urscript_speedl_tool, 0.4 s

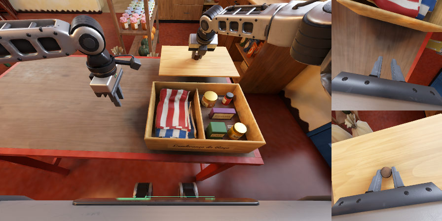R 155 337 577, 1 88 47, 100 0 -4, 27. L -165 328 282, 0 100 0, -4 0 -100, 25. Base. Head 0 54. Camera 1250, 0 81 58, 100 0 0

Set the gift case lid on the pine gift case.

speedl(in_tool([0.004, -0.004, -0.085, 0.00, 0.00, 0.00]), a=5) # right
rq_move(215) # right
speedl(in_tool([0.000, 0.000, 0.000, 0.00, 0.00, 0.00]), a=5) # left
rq_move(198) # left
set_base([0.000, 0.000, 0.000])
set_head([0.00, 0.00])
